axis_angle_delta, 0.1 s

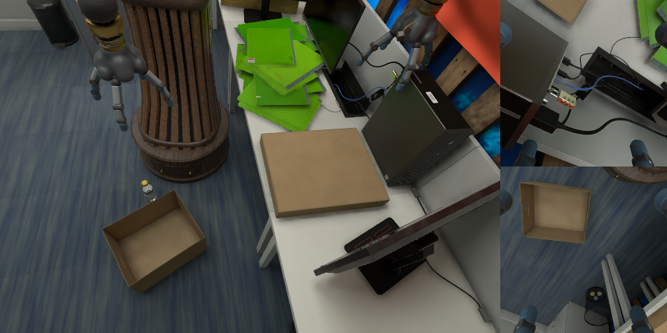R 496 20 935, 0 0 -100, 0 100 0, 195, tips 0 -110 179, 109 0 179, 0 109 179, -109 0 179. L 306 856 1009, 0 0 -100, 0 -100 0, 195, tips 0 110 179, 110 0 179, 0 -110 179, -110 0 179. Camera 1097 342 1541, -53 6 -84, -3 100 9

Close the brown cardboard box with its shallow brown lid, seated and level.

right position: 0.1 1.3 0.2; rotation: 0.54 -0.02 -0.84 1.2; gripper: 18.0; thumb: 0.0 1.2 0.0; index: -1.1 0.0 0.0; middle: 0.0 -1.1 0.0; ring: 1.1 0.0 0.0
left position: 0.0 0.0 0.9; rotation: 0.57 -0.70 -0.43 0.1
